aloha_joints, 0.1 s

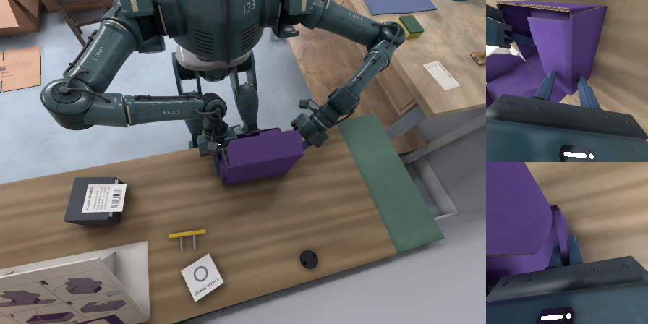R joints 94 31 -107 124 52 -81 -78, 439 -85 801, 54 -2 -84, -3 -100 1, 9. L joints 74 63 -81 119 94 -44 -140, 447 121 848, 28 -67 -69, 28 74 -61, 44. Torso joints 264. Base. Camera 684 -130 1463, -35 16 -92, 25 97 8
[1.289, 1.100, -1.408, 2.073, 1.641, -0.764, -2.449, 0.40, 1.642, 0.540, -1.870, 2.163, 0.904, -1.408, -1.369, 0.09, 0.264, 0.000, 0.000, 0.000]

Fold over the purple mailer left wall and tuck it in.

[1.362, 1.039, -1.461, 2.149, 1.324, -0.892, -2.153, 0.28, 1.620, 0.529, -1.900, 2.161, 0.826, -1.402, -1.339, 0.07, 0.263, 0.000, 0.000, 0.000]
